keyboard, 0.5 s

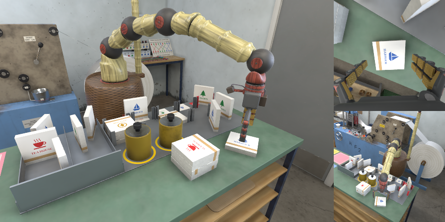R 311 392 626, 0 100 0, 47 0 88, 132. Base. Camera 456, 0 43 90, 100 -1 0

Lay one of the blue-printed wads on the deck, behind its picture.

> d1 f43 x40
